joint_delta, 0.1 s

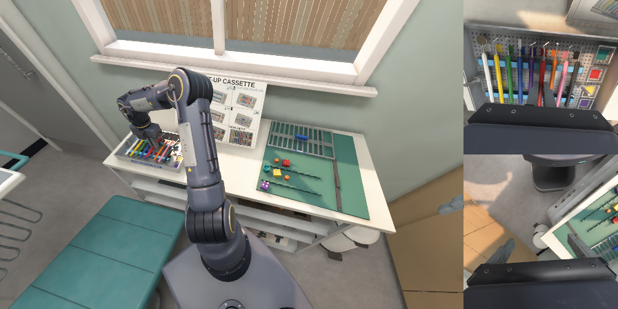R joints -16 13 10 77 -20 99 25, 413 -166 309, 0 0 -100, 0 100 0, 110. L joints 49 30 -64 81 35 67 103, 55 684 47, 0 0 -100, 61 -79 0, 9. Torso joints 414. Base. Head 52 52. Camera 18 61 621, 39 49 -78, 78 -62 0

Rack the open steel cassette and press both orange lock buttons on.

L497498499503499498500497 B500500500
